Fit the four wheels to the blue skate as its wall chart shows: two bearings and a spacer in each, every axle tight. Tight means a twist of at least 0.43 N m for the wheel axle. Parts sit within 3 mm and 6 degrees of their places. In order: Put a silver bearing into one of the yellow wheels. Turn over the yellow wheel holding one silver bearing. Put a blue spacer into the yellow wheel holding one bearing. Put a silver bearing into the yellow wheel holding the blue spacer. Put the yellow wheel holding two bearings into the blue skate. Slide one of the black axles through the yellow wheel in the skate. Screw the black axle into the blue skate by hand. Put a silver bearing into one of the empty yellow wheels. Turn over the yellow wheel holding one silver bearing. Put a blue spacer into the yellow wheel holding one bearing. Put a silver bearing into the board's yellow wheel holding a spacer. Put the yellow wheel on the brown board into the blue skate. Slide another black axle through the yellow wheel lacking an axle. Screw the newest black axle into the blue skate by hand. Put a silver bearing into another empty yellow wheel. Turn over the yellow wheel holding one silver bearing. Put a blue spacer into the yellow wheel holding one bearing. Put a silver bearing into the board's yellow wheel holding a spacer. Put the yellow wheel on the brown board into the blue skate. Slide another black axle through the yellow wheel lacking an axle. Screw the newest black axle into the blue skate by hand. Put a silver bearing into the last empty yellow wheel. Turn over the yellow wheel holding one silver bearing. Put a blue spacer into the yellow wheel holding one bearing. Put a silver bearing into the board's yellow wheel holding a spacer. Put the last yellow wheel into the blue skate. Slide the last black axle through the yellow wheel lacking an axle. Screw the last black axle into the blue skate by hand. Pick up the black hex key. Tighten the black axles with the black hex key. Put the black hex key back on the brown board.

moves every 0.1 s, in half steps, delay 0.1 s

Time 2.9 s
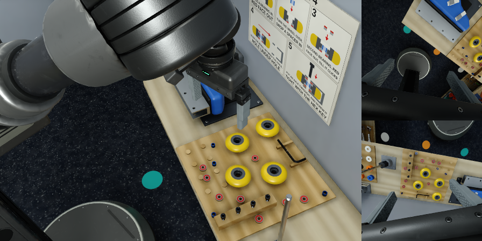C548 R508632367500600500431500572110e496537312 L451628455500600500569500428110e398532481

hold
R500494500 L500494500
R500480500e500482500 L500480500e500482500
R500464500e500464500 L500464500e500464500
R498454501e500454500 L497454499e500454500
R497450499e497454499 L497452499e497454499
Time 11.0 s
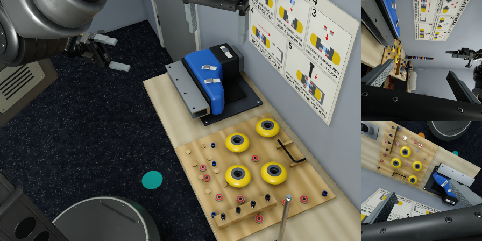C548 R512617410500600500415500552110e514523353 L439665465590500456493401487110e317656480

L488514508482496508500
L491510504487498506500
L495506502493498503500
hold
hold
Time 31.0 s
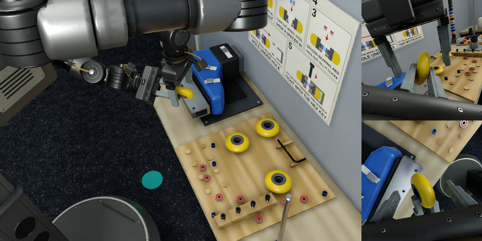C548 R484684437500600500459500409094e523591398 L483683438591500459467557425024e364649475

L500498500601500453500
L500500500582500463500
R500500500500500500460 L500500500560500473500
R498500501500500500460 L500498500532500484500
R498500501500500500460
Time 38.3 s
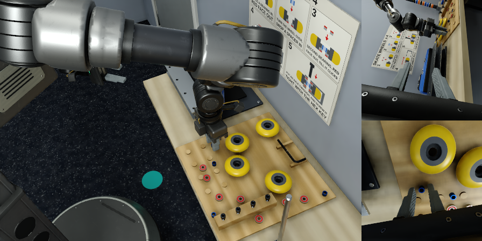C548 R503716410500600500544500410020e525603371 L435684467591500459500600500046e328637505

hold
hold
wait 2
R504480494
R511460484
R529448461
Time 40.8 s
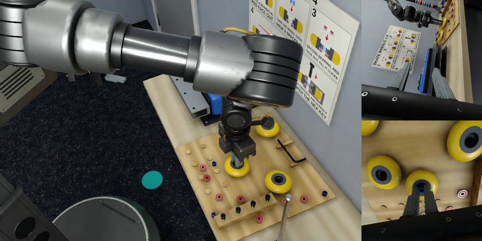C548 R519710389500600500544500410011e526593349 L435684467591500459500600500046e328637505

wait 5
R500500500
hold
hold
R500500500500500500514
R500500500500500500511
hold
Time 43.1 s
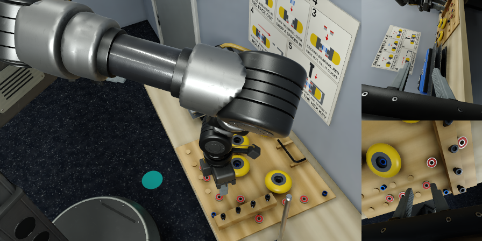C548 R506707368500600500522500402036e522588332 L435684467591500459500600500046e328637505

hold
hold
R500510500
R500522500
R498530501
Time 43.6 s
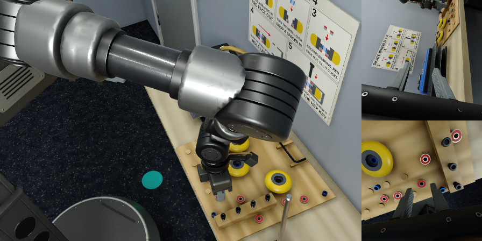C548 R505709366500600500519500402036e522589332 L435684467591500459500600500046e328637505

R501532502
R500526500
R500516500
R498506501
hold
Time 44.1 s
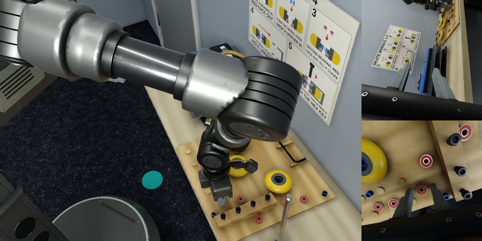C548 R505716366500600500519500402036e522593336 L435684467591500459500600500046e328637505

hold
R500500500500500500464
Re502498505
hold
hold
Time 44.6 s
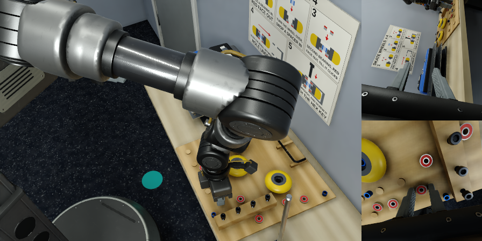C548 R505716366500600500519500402022e522593336 L435684467591500459500600500046e328637505

hold
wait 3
R504480505
R511460515
R526450543
R541452567
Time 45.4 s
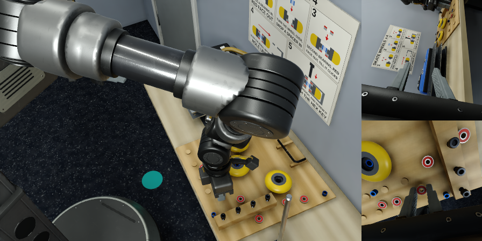C548 R506712368500600500519500402021e522591335 L435684467591500459500600500046e328637505

R553472584
R555496583
R542510565e513514560
R524514540
R510508517
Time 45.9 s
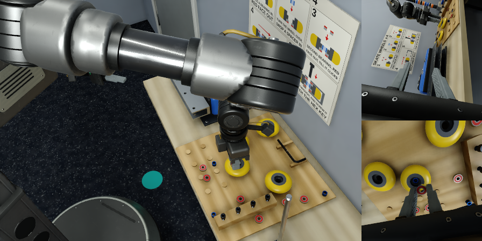C548 R518707387500600500519500402021e526591346 L435684467591500459500600500046e328637505

hold
hold
hold
R500504500
R500508500
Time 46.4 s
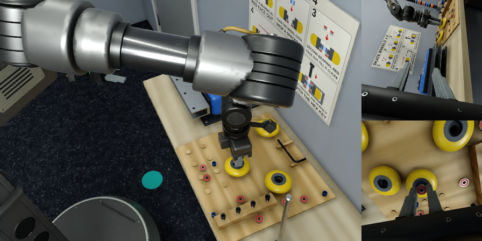C548 R519708389500600500519500402021e526592348 L435684467591500459500600500046e328637505

R500512500
R500514500
R499510498
R500506500
hold
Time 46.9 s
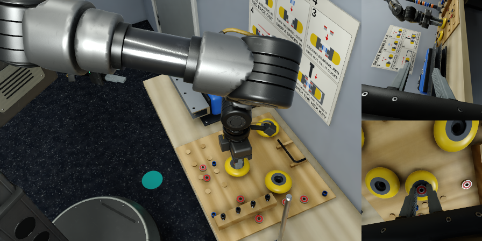C548 R519711389500600500519500402021e526594350 L435684467591500459500600500046e328637505

R498500501500500500514
R498500501500500500507
R500500500
hold
hold
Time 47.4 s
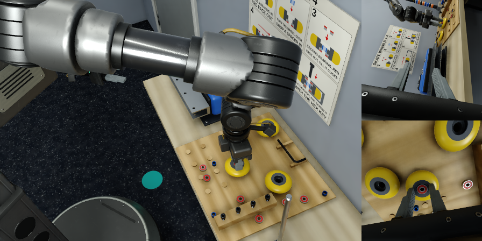C548 R519711389500600500519500402028e526594350 L435684467591500459500600500046e328637505

R500494500
R500490500500500500485
R500492500
hold
hold
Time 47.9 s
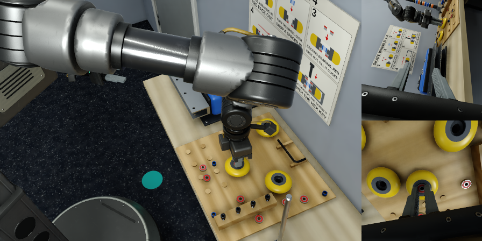C548 R519710389500600500519500402013e526593349 L435684467591500459500600500046e328637505

hold
R500502500
R500504500
R500508500
R500510500
R500508500
R500508500
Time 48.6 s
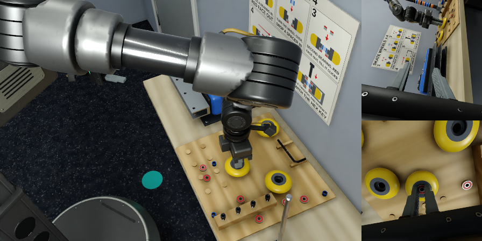C548 R520711389500600500519500402013e526594350 L435684467591500459500600500046e328637505

hold
hold
R500498500501496502500
R497490499501490502540
R497484499500478500540
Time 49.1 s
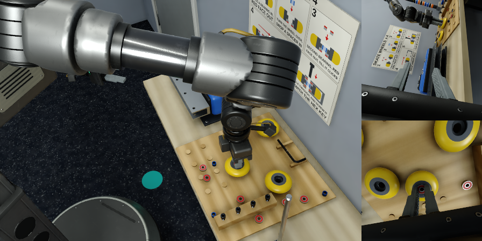C548 R519711389500600500520500402013e526594350 L435684467591500459500600500046e328637505

R496482500500466500540
R495490498500470500540
R497496499500478500540
R500500500500488500537
hold
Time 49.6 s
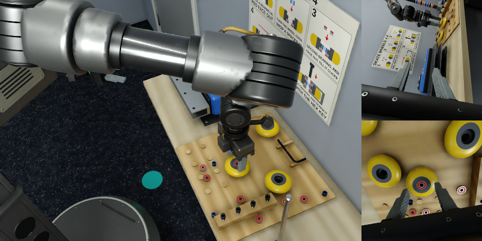C548 R519708389500600500543500410053e526592348 L435684467591500459500600500046e328637505

hold
hold
hold
hold
R500510500
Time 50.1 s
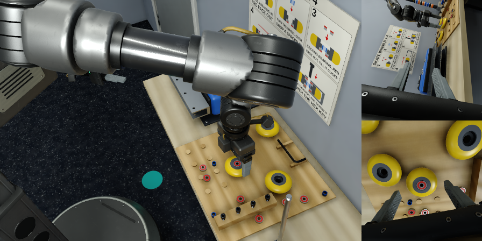C548 R519708389500600500544500410090e526592348 L435684467591500459500600500046e328637505

R499520498
R499526498
R500530500
R500524500
R499514498
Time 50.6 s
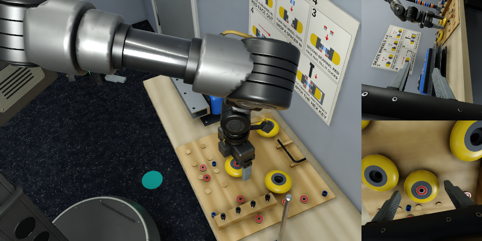C548 R519715389500600500544500410090e526595351 L435684467591500459500600500046e328637505

R500506500
hold
hold
R500500500500500500460
R500500500500500500460
R500500500500500500460
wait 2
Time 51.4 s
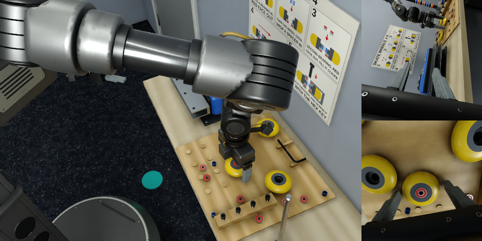C548 R519716388500600500544500410090e525597351 L435684467591500459500600500046e328637505

R500498500500500500460
R500498500500500500460
R498498501500500500490
R498500501500500500490
R500500500500500500490
hold
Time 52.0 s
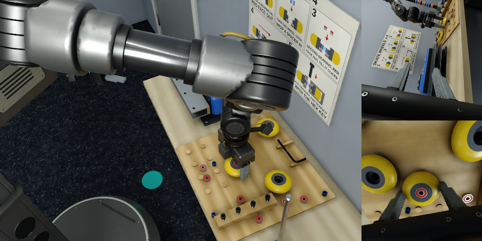C548 R519716389500600500544500410071e525597351 L435684467591500459500600500046e328637505

hold
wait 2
R493482503
R480466509e505480496
R451456522e505482506
R420458536500502500500e504496524
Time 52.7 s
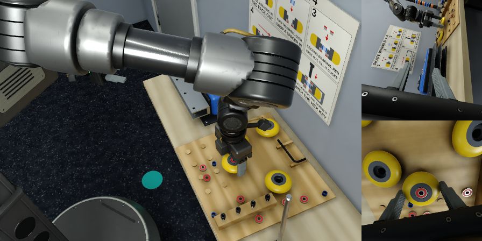C548 R516711390500600500544500410071e526594351 L435684467591500459500600500046e328637505

R399472554500504500500e505514555
R390490562500504500500
R396498571498504501500
R409500576498504501500
R424500584500506500500
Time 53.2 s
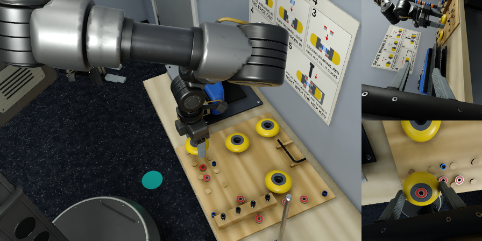C548 R489706406500600500541500409071e526599367 L435684467591500459500600500046e328637505

R441498588e474522614
R459498584500504500500e475510601
R475500577500504500500 L500500500
R485500555
R493498534500502500500
